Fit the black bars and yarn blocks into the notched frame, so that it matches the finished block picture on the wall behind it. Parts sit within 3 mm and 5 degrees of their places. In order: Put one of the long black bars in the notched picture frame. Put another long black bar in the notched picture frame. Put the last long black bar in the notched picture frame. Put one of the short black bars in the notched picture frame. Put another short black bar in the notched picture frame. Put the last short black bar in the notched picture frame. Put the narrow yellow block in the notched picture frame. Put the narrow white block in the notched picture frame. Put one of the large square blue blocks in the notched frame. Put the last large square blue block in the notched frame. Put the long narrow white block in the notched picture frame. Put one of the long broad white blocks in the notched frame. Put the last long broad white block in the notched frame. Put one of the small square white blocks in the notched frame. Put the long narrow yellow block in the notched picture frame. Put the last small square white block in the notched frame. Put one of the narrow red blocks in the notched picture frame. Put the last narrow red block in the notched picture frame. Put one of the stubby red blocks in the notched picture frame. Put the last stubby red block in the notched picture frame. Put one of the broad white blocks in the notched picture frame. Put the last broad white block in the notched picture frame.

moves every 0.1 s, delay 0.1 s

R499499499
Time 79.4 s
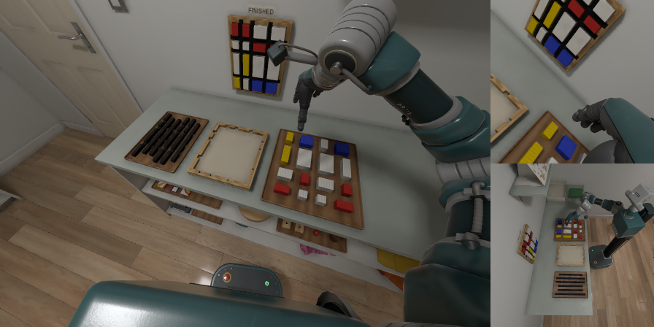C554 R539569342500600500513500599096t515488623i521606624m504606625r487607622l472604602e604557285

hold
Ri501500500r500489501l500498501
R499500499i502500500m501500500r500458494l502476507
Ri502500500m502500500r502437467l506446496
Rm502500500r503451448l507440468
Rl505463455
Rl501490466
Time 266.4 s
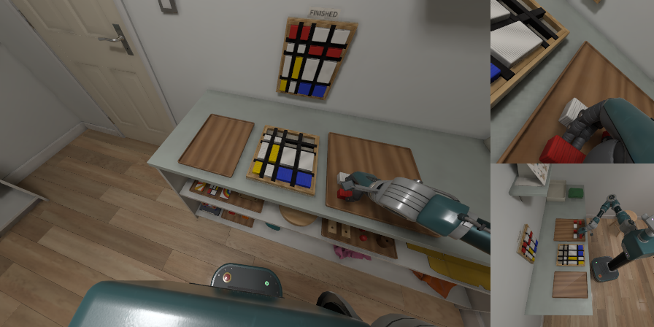C554 R590630310500600500529500596024t515527624i524566625m506566625r490541562l479539557e626554219

R499493500r500500497l500500498
R498485499r500500497l500500498
R497478501
R492473509r500501497l500501498
R485472519499500499500
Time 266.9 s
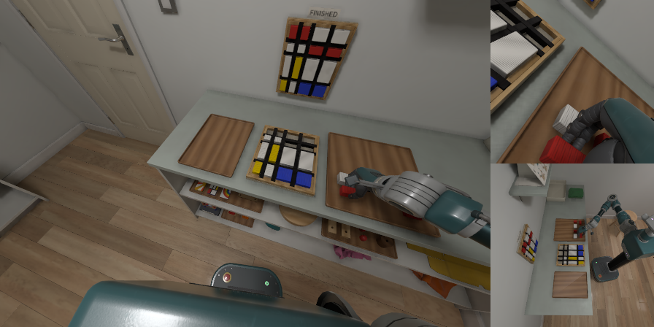C554 R589623310500600500529500596024t515527624i524566625m506566626r490540559l479540554e626554218

R476480532499500498500
R470491541499501497500r500501499l500501498e496483565
R467498545499501497500
R467498546500500496500
R467500544500500497500r499501499
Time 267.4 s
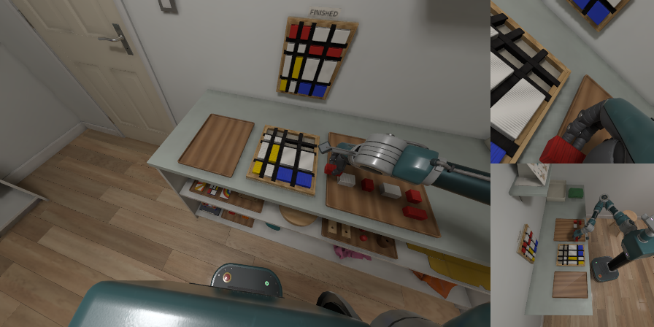C554 R575616332505600498530501595024t515527624i524566625m506566626r490542557l478542551e623546252

R467499544500501497500e474491559
R467499544499501497500e470491556
R467498543499500497500e467494551
R469499540500500497500e468496543
R472500537500500497500
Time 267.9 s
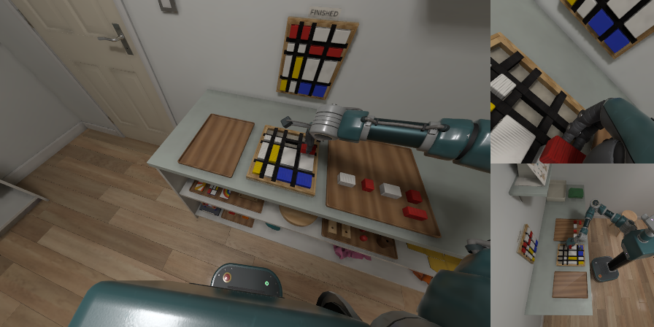C554 R560616353510599496530501595024t515527624i524566625m506566626r490543556l478542551e611543276

R477503531
R482506524500500498500
R488510515
R493512508
R497509502
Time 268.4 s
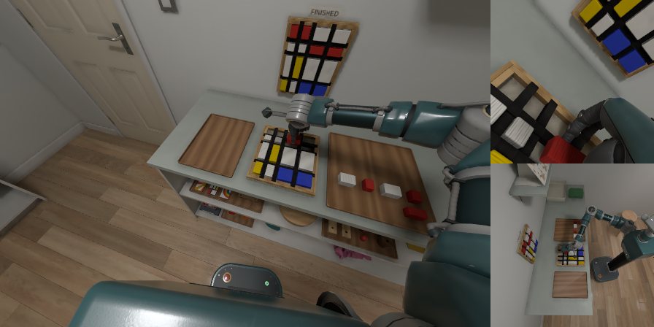C554 R551620367513599495531501595024t515527624i524566625m506566626r490543556l478542551e597544291

hold
R499499499
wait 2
R500501500
R500503500501500501500t500516496
R500505500
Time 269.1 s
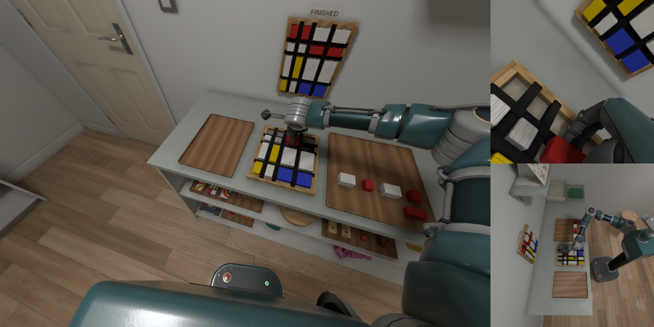C554 R551622367513599495531500595024t515527624i524566625m506566626r490543556l478542551e596546292

R499506499
R498506499
R497505499
R497504500
R499504499500500501500
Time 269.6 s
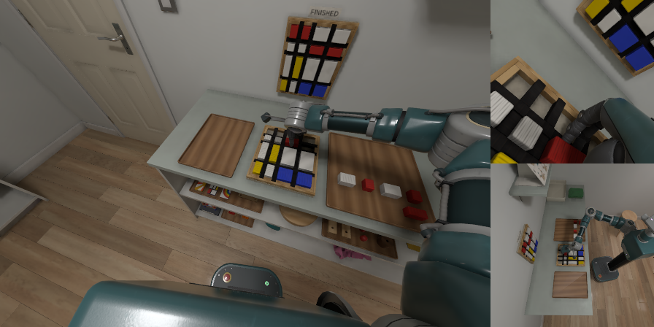C554 R551625368512599496531500595024t514527624i524566625m506566625r490543556l478542551e596548293

R502504498502500507500
R504503497505500513500e520506483
R503502498504500510500
R501500499
hold
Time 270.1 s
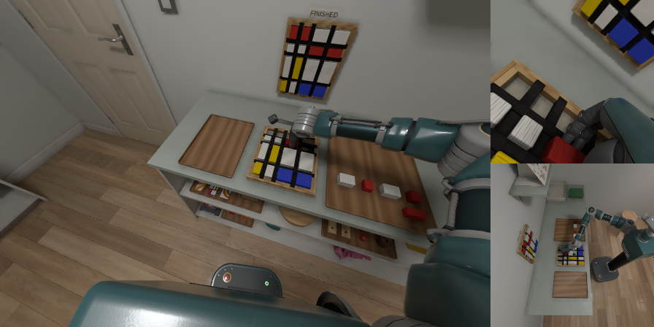C554 R551627367499600501531500595024t514527624i524566625m506566625r490543556l478542551e601551288

hold
hold
Rt502517496m500491497
R499501499
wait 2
Rt501509498i499496499m500495498
R499501498500500501500t500499500i500499500m500499500
Ri500501500m500501500
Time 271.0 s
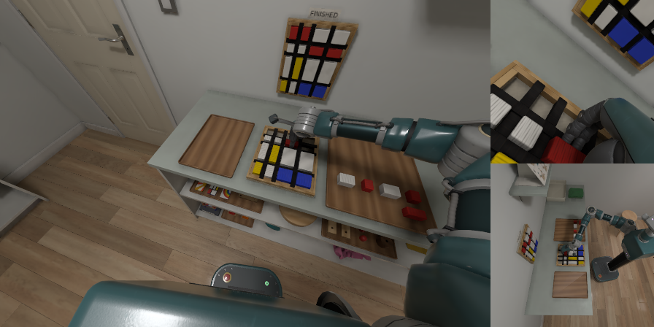C554 R551627368499600500531500595024t514527624i524566625m506566626r490543556l478542551e601551288

R499501499500500500500t500499500i500502500m500502500
Rt500499500i500503500m500503500
Rt500497500i500503500m500503500
R499499499t500496500i500503500m500504500
R499496499t500496500m500504500
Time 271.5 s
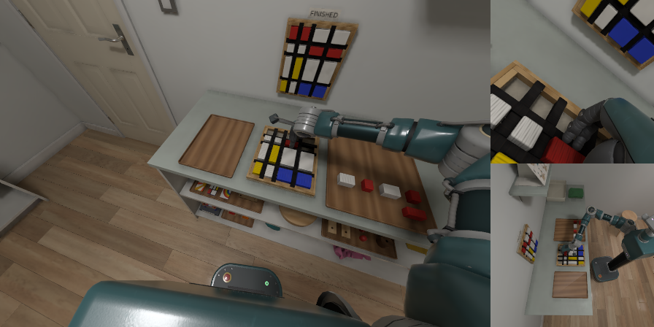C554 R551627368498600500531500595029t514524624i524569626m506568625r490543556l478542551e602551288

R499491499t500497500
R500487498t500499500m500501500
R505487494t501501500m500499500r500498503l500499501
R513489488r500498506l501498505
R523493480t501502500r500499504l501499504
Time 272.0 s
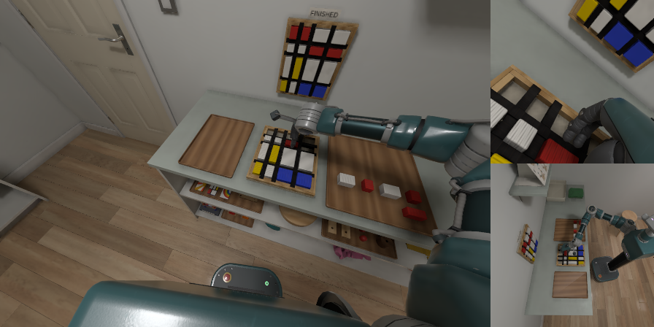C554 R553623366499600500531500595035t514521624i524571626m506572625r490541558l478541552e605549284

R531496474r500500502l500499503e524495470
R537498469r500500502l501498503
R540499465
R542499464500500499500r500500502l501499502
R542501464r500500502l500500501e524501450
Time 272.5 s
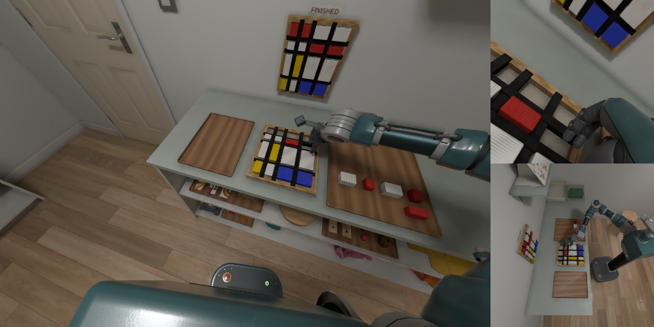C554 R572619351499600501531500595033t514523624i524571626m506571625r490541563l479538557e619547263

R541500464r500500502l500501501
R541500464499500500500r500500502
R542501463r500500502l500501501
R542500464
R542499464
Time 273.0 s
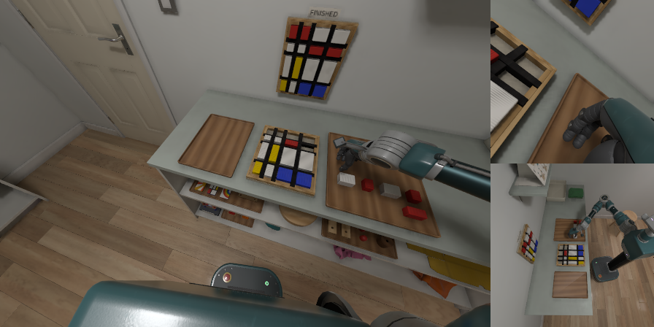C554 R594621332499600500531500595033t514523624i524571626m506571625r490541566l478539559e626551234

R542499464
R542500464
R542500464499501499500e493511450
R542499464e490514453
R541500464e489510457
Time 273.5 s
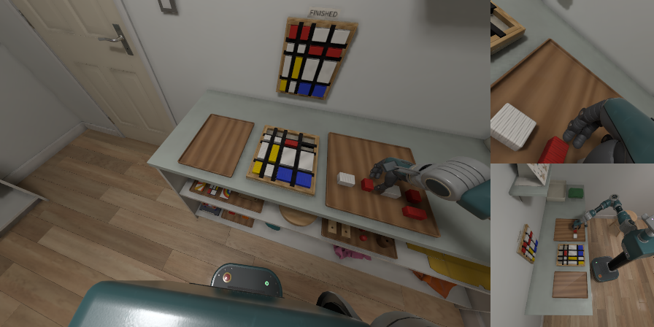C554 R617621313500600500531500595033t514523624i524571626m506571625r490541566l478539559e623557206

R538500466e488508462
R536500469
R530500474
R524504478
R517507485
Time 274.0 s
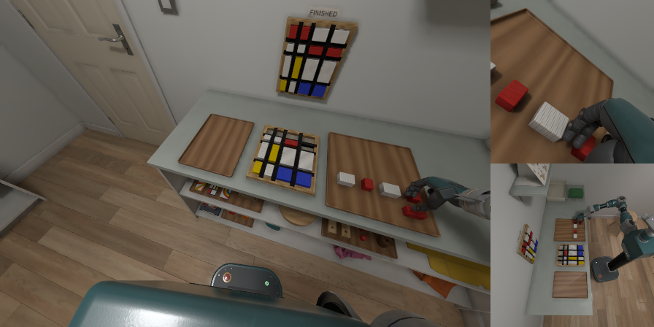C554 R636621297500600500532500595033t514523624i524571626m506571625r490541566l478539559e617560192

R510510491
R504507496
hold
hold
hold
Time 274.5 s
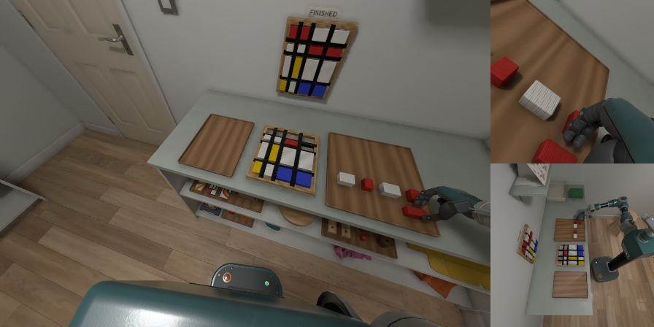C554 R640624293500600500532500595033t514523624i524571626m506571625r490541566l478539559e617559190

hold
hold
R498499501
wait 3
R499506500
R499513500
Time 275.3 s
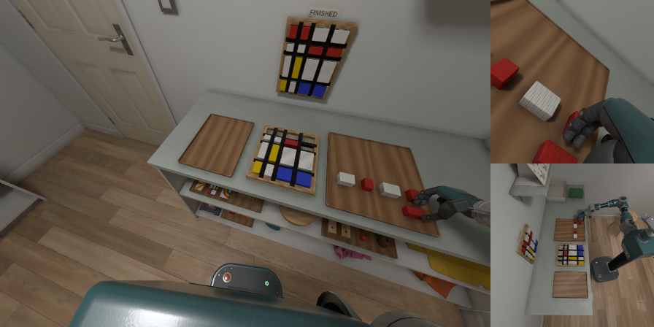C554 R640625294500600500532500595033t514523624i524571626m506571625r490541566l478539559e617559191

R499514500
R499509500
R498505500
hold
hold
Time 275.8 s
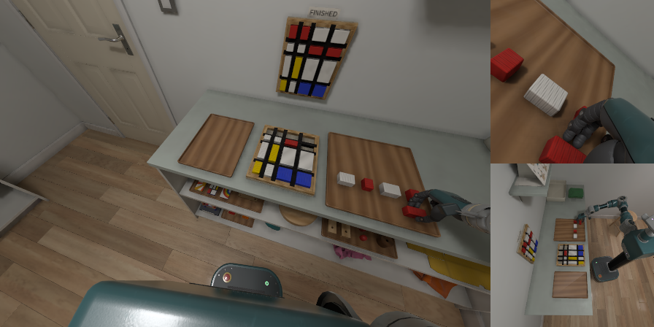C554 R640630294500600500532500595033t514523624i524571626m506571625r490541566l478539559e618559192

hold
Rt501505500i500494500m500495500
hold
Rt500505500i500494500m500495500
Rt500499500i500499500
Rt501507499i499496499m500497499r500500499
Rt501514497i499493498m500495498r500500497l501501498
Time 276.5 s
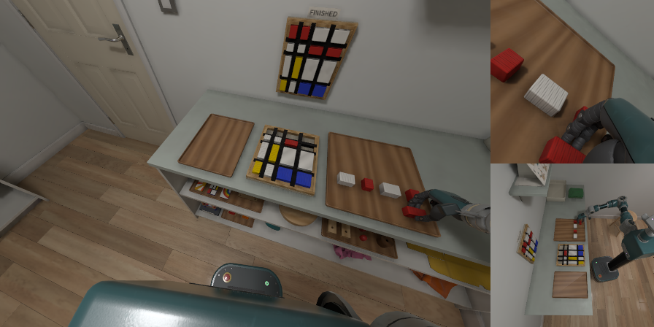C554 R640630294500600500532500595027t515525625i524566626m506566626r490541566l478539559e618559192

Rt502519495i499491498m500493497
Ri499491497r500500497l501501497
R499498500t502519495i499489497m500491497r500500497
R499495500l500500498
R499490500r500500497l500500498e498505496
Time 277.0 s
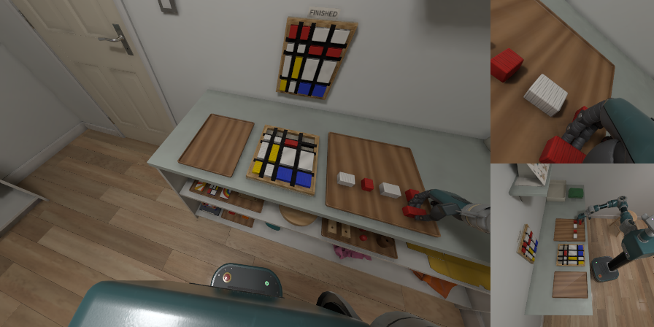C554 R640629294500600500532500595024t515527625i524565626m507566625r490541562l479540556e618559192

R498483500e498503496
R494476503r500501497l500501498e499501498
R487472510
R478476520500500499500r500501497l500501498
R468487529499500498500
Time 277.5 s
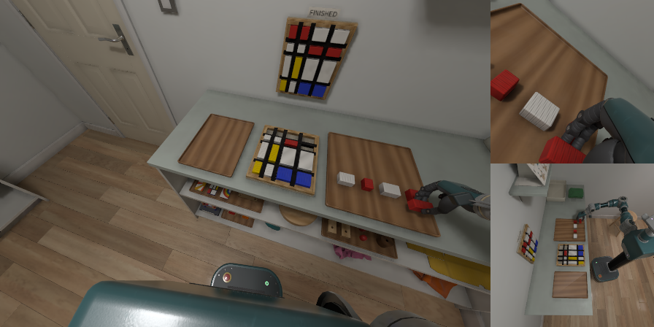C554 R637618297500600500532500595024t515527625i524565626m507566625r490541558l478541553e617560191

R462496535499500498500
R460499537499500498500r500501499l500500499
R460499537499500498500
R459499536499500498500
R459499536500500498500
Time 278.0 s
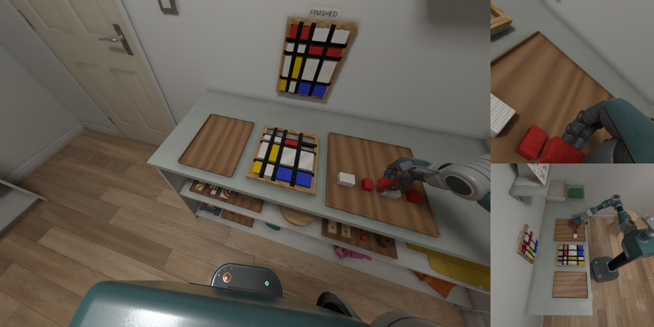C554 R617616315504600498532501595024t515527625i524565626m507566625r490542556l478542551e624555209

R459499536500500498500
R460499535500500498500
R460499535500500498500e495489555
R460499535500500498500e491486556
R460498536500499498500e487489556
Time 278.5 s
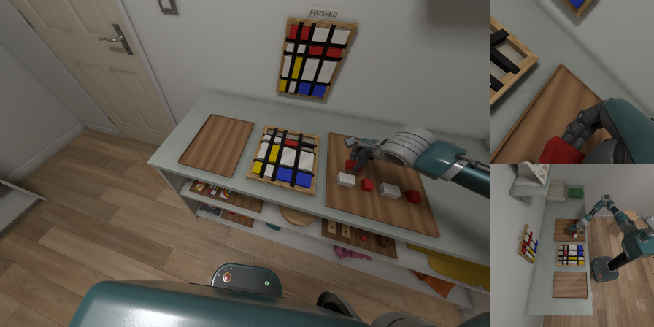C554 R597617335507600497532500595024t515527625i524565626m507566625r490542556l478542551e626551238

R460499535499500498500
R460499535499500498500
R461499533500500498500
R464499530500500498500
R470501526500500498500e478497535
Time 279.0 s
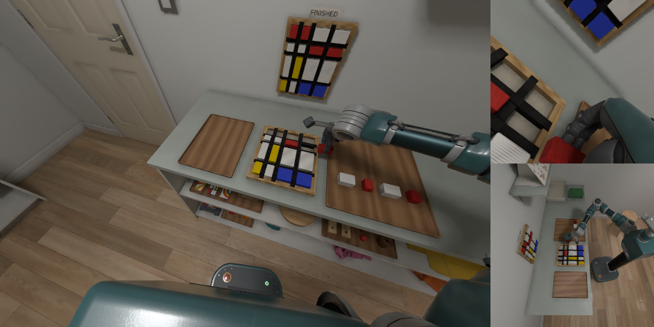C554 R577617353511599495532501595024t515527625i524565626m507566625r490542556l478542551e617547267

R475505522e479500530
R482509515t503519494i498490497r500501500e485503520
R489512508
R495510503
R498505500
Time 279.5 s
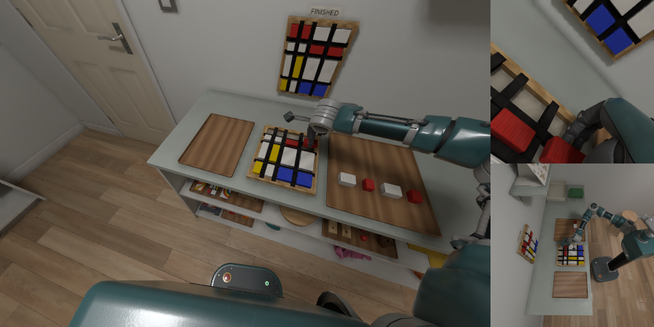C554 R567620362512599495531501595024t516527624i524565626m507566625r490543556l478542551e608546281

hold
R499499499500500499500
hold
hold
R500500499
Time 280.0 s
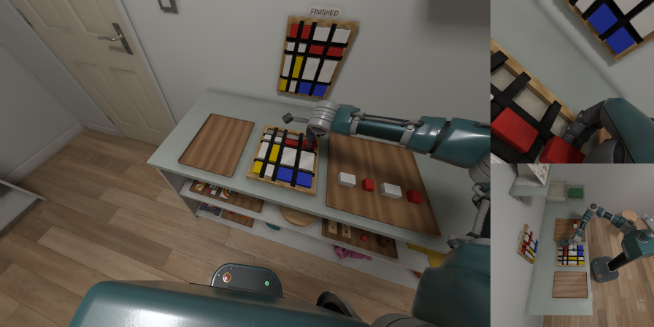C554 R567621362513599495531501595024t516527624i524565626m507566625r490543556l478542551e607547282

R500501498501501501500
R500504498
R499505499
R498505500
R497504500
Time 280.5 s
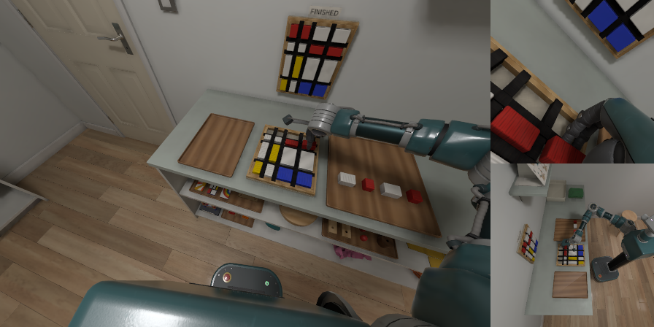C554 R567623362512599496532500595024t516527624i524565626m507566625r490543556l478542551e607548281

R498504499
R499504499500500501500
R502505498502500507500
R504504498504500513500
R503503498504500510500
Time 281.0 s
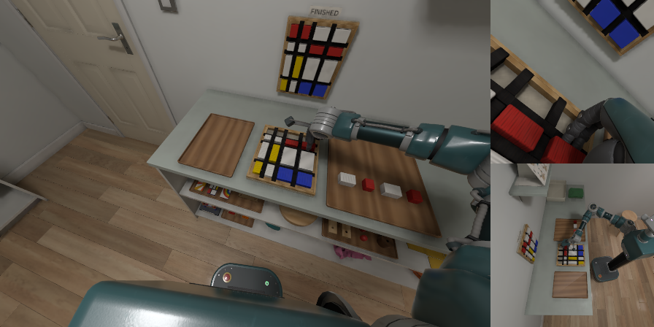C554 R568626362505600497532501595024t515527624i524565626m507566625r490543556l478542551e609550280

hold
R499500499
hold
Rt502514496i499493498m499494498
Rt501505499i500498499m500498499
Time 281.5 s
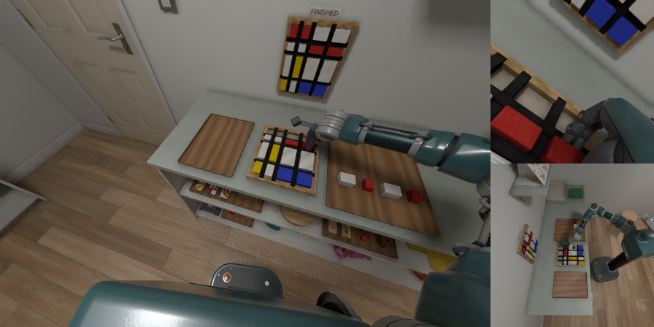C554 R568626362499600500532500595024t515527624i524565626m507566625r490543556l478542551e611552277

R499500499500500501500t500499500i500501500m500501500
Rt500499500i500501500
R499500499500500500500t500498500i500502500m500502500
Rt500498500i500503500m500503500
R499500500t500497500i500504500m500505500
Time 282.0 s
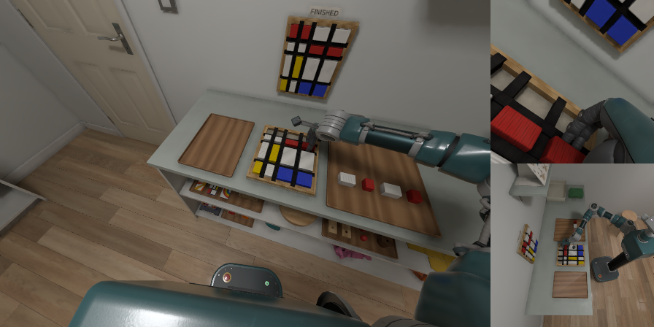C554 R568626362498600500532500595029t515524624i524568625m507568625r490543556l478542551e611552276

R499498500t500496500i500504500
R499495499m500504500
R499490499t500499500i500502500m500501500r500499501l500500501
R499488499t500501500i499500500r500500503e499493501
R498491499t500502500i500499500m500499500r500498506l501498505
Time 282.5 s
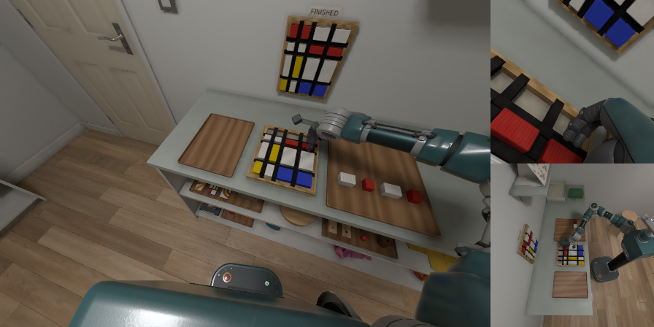C554 R568624362498600500532500595037t515521624i524572625m507572625r490543557l478542551e612551276

Rm500499500r500499503l501499503
R499500499r500497504l501498505
Rr500498504l500499504
Rl500499504
hold
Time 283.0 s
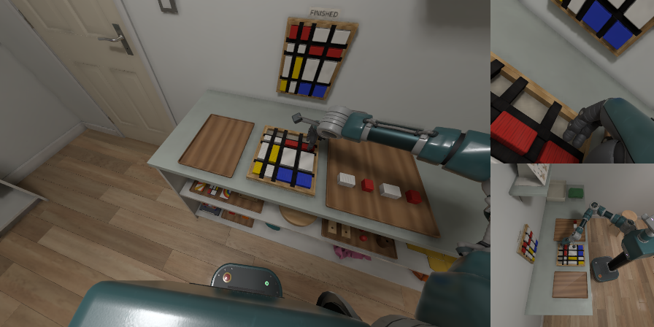C554 R568623362498600500532500595034t516522624i524571625m507571625r490539564l478539558e612550276

Rr500501501
R499499498r500501501
hold
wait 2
R505495494t500495500i500506500m500505500
R512492488t500494500m500506500
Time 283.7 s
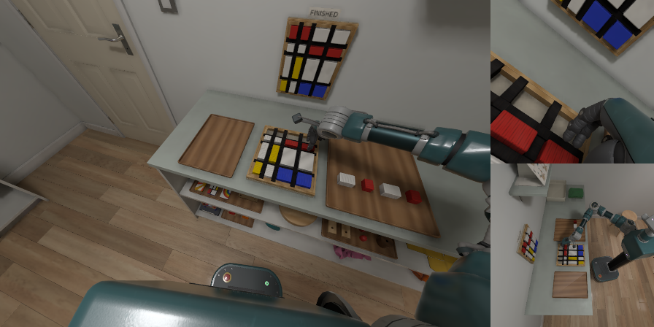C554 R568623362498600500532500595034t515522624i524571625m507571625r490540566l478539559e612550276

R520493480500500499500
R525496474
R531498469
R535499466
R537500464
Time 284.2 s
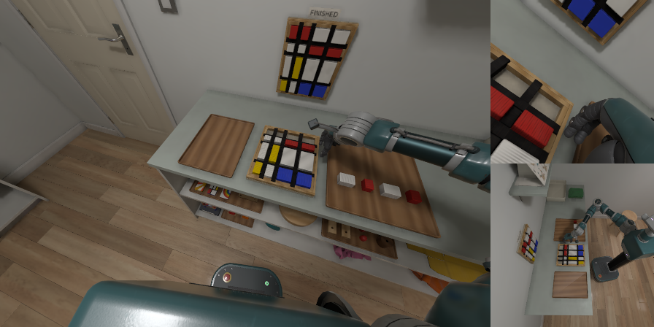C554 R579621351499600500532500595045t515517624i524577625m507577625r490540566l478539559e620550262

R537500464
R537500464
R536500465
R533500467499499499500
R529500471
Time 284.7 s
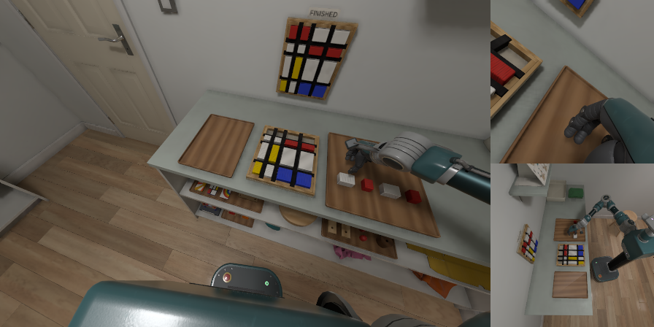C554 R601621331499600500532500595045t515517624i524577625m507577625r490540566l478539559e626553230

R525501475
R521503480
R514507486
R508510491
R503507495
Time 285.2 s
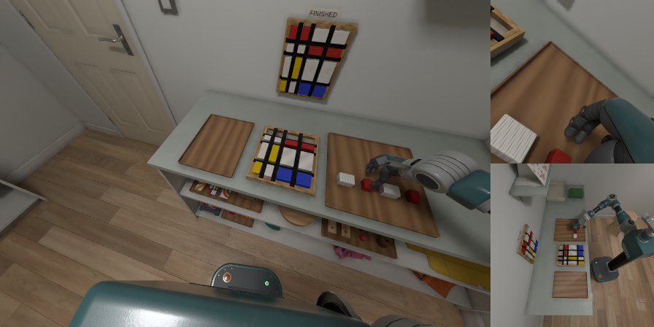C554 R612623320500600500531500595045t515517624i524577625m507577625r490540566l478539559e626554219

hold
hold
hold
hold
R499506500501501500500
R499512500501502500500
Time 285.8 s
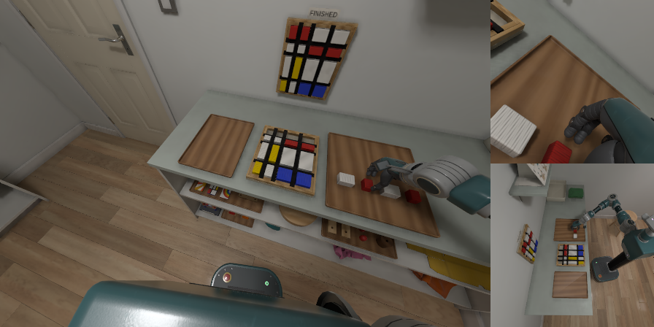C554 R613625320500600500532500595045t515517624i524577625m507577625r490540566l478539559e626554218

R499513500
R499510499
R499505499
hold
hold
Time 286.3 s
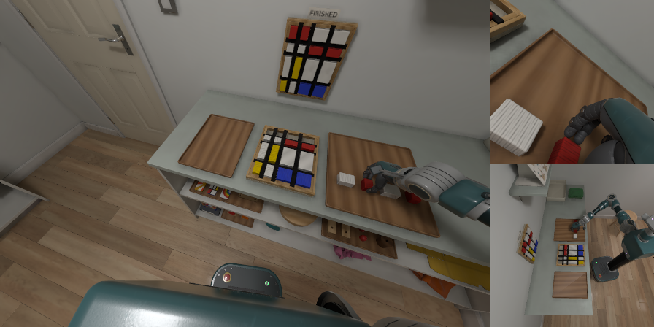C554 R613630320500600500533500594045t515517624i524577625m507577625r490540566l478539559e626554220

Rt500504500i500497500m500497500
Rt500507500i500495500m500495500
Ri500495500
Rt499500500i500495500m500495500
Rt500506499i499497499m499498499
Rt501513497i499495498m499495498r500500497l501501498
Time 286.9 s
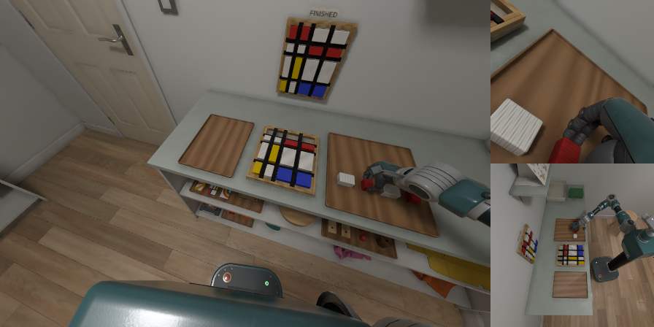C554 R613630320500600500533500594038t515519625i524572626m507573626r490540566l478539559e626554220

Rt502520496i499493499m500494498
R499497499i499492499m500493498r500500497l501501497
R499493499m500492498r500500497
R499485499i499491498l500500498
R497478501t501517496r500500497l500500498
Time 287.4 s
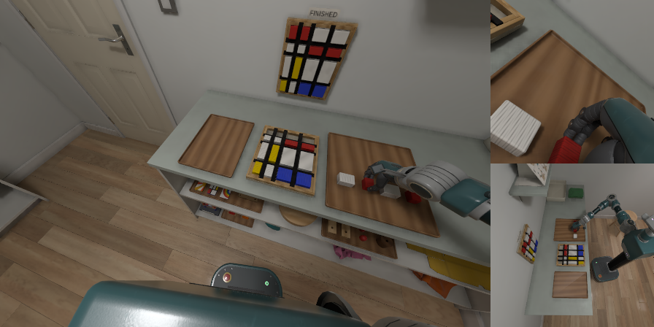C554 R613628320500600500533500594036t515522624i524573626m506573625r490540561l479540556e626554220

R489473507
R479471515r500500497l500501498
R468481525
R459492532r499501498l500501498
R455498536
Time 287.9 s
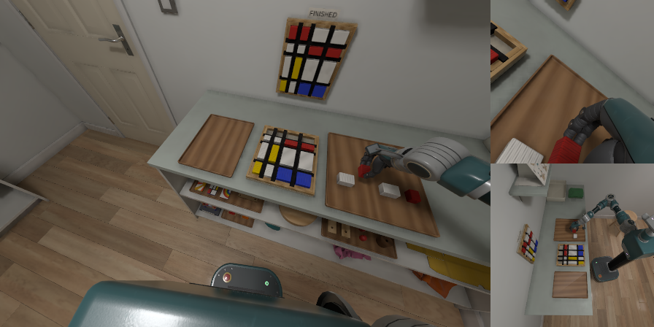C554 R603617328500600500533500594036t515522624i524573625m506573625r491540558l479541553e626553226

R455499535500499500500
R456499534r500501499l500501499
R456499534
R455499535
R455499535r500502499l500500499
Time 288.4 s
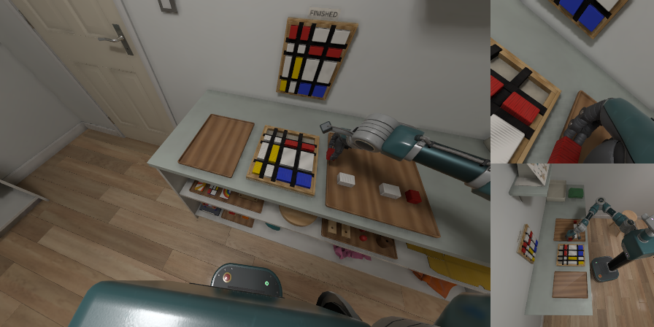C554 R580617347500600500532500595036t515522624i524573625m506573625r490542556l478542552e622553254

R456500534
R456499534
R455498534
R455499534
R456499534501499500500
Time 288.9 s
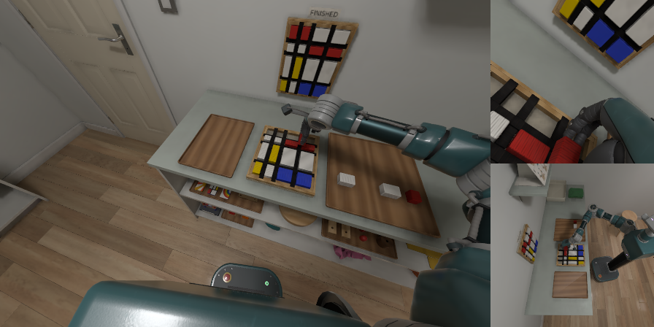C554 R557616366500600500532500595036t515522624i524573625m506573625r490544556l478542551e609555280

R457499533
R459499531
R462500528
R469504524
R475509519
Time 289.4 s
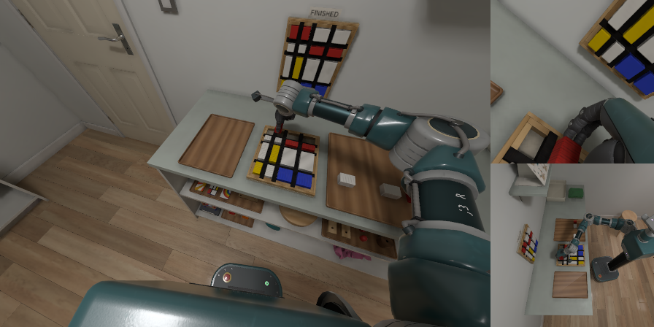C554 R536617383500600500531500595036t515522624i524573625m506573625r490544556l478542551e589557298

R484513511e476476514
R492514505
R499506502
hold
hold
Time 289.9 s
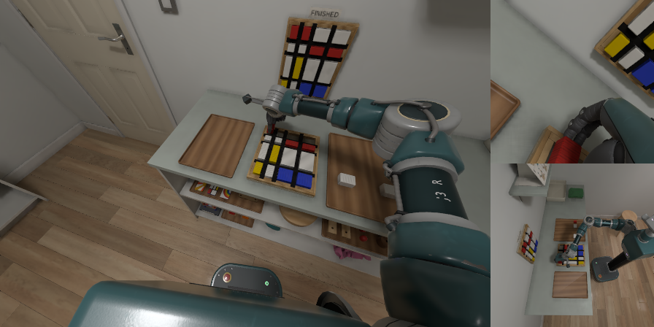C554 R531623388500600500531500595036t515522624i524573625m506573625r490544556l478542551e579553304

hold
R499501498
R499502499500501500500
R499503499
R499504499
R499505499
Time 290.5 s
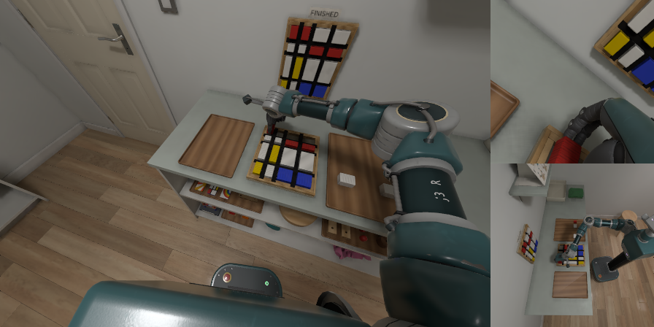C554 R531624388500600500532500595036t515522624i524573625m506573625r490544556l478542551e579554304

R500505499
R499505499
R499505499
R499503499500500499500
hold
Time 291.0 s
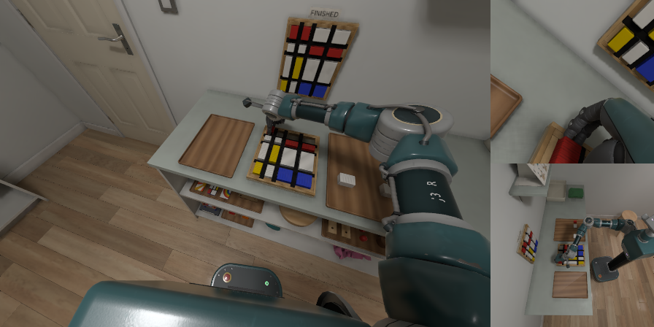C554 R531627388499600500532500595036t515522624i524573625m506573625r490544556l478542551e578555304

hold
R499500499t500508498i500496499m500496499
R499500499500500501500t500499500i500499500m500499500
Ri500501500m500501500
R500500499500500500500t500499500i500502500m500502500
